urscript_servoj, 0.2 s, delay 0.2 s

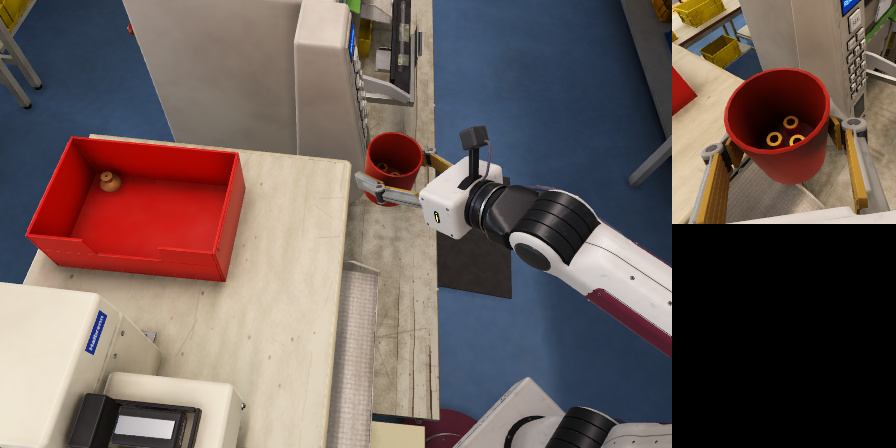R joints -8 -13 104 -13 29 14, 545 42 605, 87 1 -49, 2 -100 1, 77. Camera 276 408 1194, 35 -35 -87, -64 -77 5
servoj([-0.1368, -0.2268, 1.8166, -0.2228, 0.5056, 0.2477])
rq_move(120)

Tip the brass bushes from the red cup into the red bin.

servoj([-0.2962, -0.0425, 1.4726, -0.2051, 0.6408, 0.2909])
rq_move(136)
